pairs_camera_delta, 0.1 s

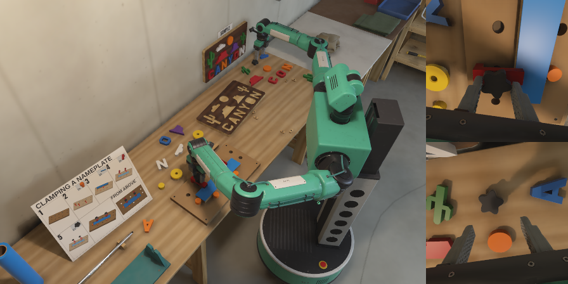R 304 -565 2257, -1 67 75, 60 -59 54, 70. L -68 160 1606, -3 67 74, 68 55 -47, 43. Base. Camera 1397, 0 -66 -75

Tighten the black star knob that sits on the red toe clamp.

R: position x=+0 y=+0 z=+0 | L: position x=+0 y=+0 z=-1 rotation rx=-1.0 ry=+18.9 rz=+20.5 grip=-10 | base forward=+0 left=+0 turn_left=+0.0
